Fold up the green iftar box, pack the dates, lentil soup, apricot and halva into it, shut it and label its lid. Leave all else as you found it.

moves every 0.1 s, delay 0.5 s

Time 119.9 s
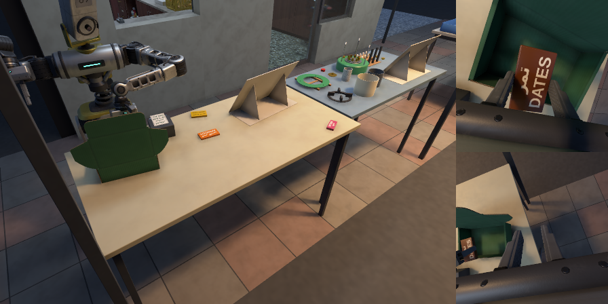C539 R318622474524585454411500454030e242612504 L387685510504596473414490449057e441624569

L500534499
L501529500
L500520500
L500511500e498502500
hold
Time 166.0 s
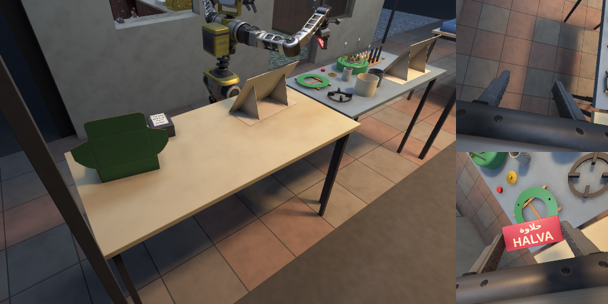C539 R648637699528588539520535408090e588621629 L550622839544585529555500417070e466608848

R473485529491490490500
R479489521493492493500e511487520
R489495511496496497500e505491510
hold
hold
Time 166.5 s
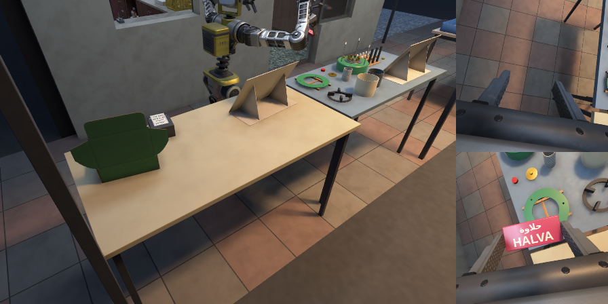C539 R632626719539586532547512412090e597617639 L550622839544585529555500417070e466608848

hold
hold
B497500499
B493500497
B489500495
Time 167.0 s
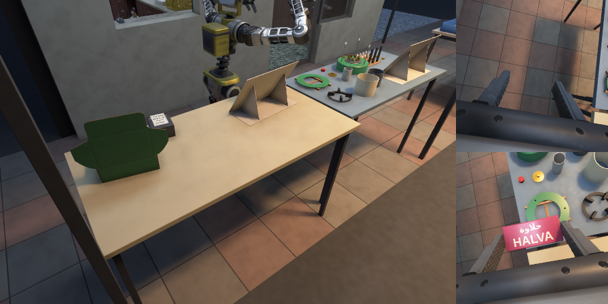C539 R624622727544585528555500416090e602611649 L550622839544585529555500416070e466608848

B485500493
B480500492
B475500490
B471500488
B467501486
B463501484
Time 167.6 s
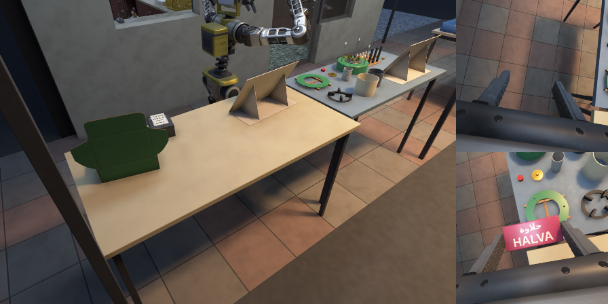C539 R622622724544585528554500416090e600611646 L548622838544585528554500416070e465608847

B460501482
B456501481
B452501480
B448501478
B445501476
